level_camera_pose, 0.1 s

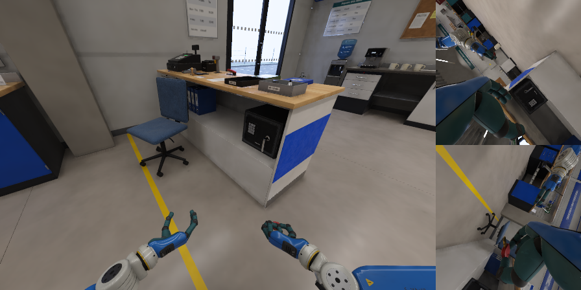R 217 540 308, 16 34 92, -98 0 18, 11, tips 17 27 107, 18 64 108, 6 44 67. L -132 499 309, 0 9 100, -100 0 0, 59, tips 15 -10 125, 21 -84 126, 4 -84 125. Base. Head 0 32. Camera 1110, 0 53 85, 100 0 0
R554635327516534592402500518011t500500500i500500500m500500500 L467625327500509600400500500059t500500500i500500500m500500500 B500500500 E500500

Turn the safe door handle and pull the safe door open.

R554635327516534593402500518009t499501499i501496499 B556516475
